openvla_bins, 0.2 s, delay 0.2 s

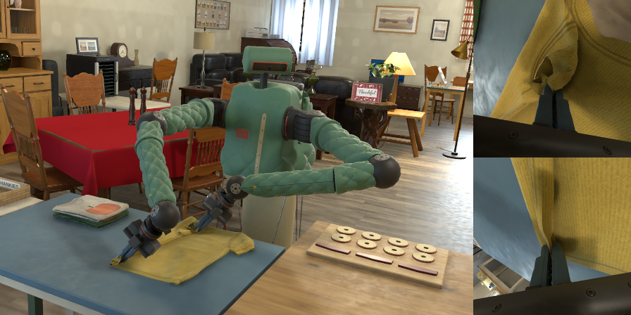R -353 311 1580, -67 66 33, 65 74 -16, 3. L -136 252 1841, -69 70 20, 73 67 15, 3. Base. Camera 746, 6 -97 -25

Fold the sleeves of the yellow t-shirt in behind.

129 126 127 128 128 128 42 128 125 127 128 128 128 41 128 128 128
